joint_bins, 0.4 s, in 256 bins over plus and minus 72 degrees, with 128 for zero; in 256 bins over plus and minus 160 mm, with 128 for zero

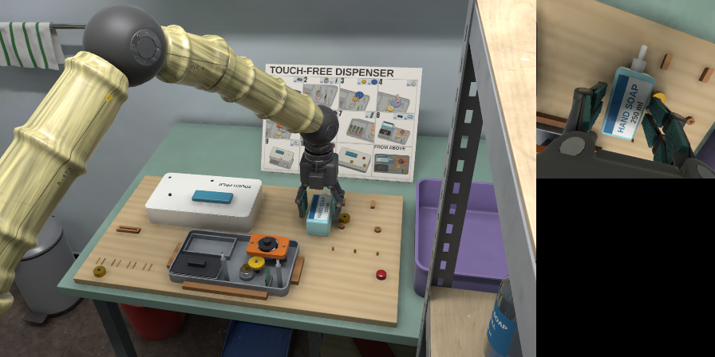R joints 130 26 -31 79 13 -48 -38, 705 -738 63, 0 0 -100, -17 -99 0, 68. Torso joints 596. Base. Camera -252 -736 866, 80 10 -59, 6 -99 -8

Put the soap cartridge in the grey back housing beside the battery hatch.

128 128 128 128 128 129 128 94 128 128 128 128
